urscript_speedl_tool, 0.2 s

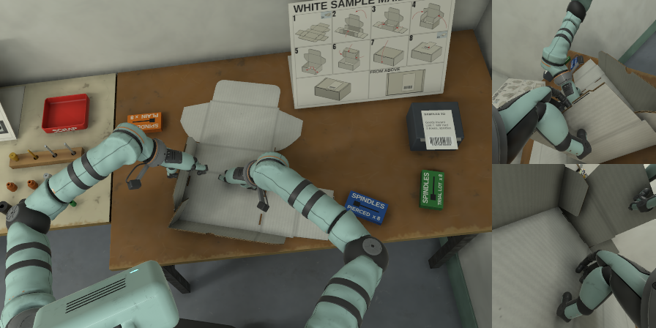R -125 1188 507, 2 99 14, -95 -2 31, 26, tips 13 13 90, 13 66 91, 5 37 62. L -236 1067 484, 5 100 1, -100 5 -7, 27, tips 13 -11 91, 13 -66 91, 5 -37 63. Base. Camera 1189, -8 90 43, 100 9 0

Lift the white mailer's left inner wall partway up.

speedl(in_tool([0.000, 0.002, 0.000, 0.00, 0.00, 0.00]), a=5) # right
rq_move(170) # right
set_thumb([0.000, 0.000, 0.000]) # right
set_index([0.000, 0.000, 0.000]) # right
set_middle([0.000, 0.000, 0.000]) # right
speedl(in_tool([-0.054, 0.186, -0.093, 0.19, 0.00, 0.01]), a=5) # left
rq_move(182) # left
set_thumb([0.002, -0.007, -0.003]) # left
set_index([0.000, 0.000, 0.000]) # left
set_middle([0.000, 0.000, 0.000]) # left
set_base([0.000, 0.000, 0.00])
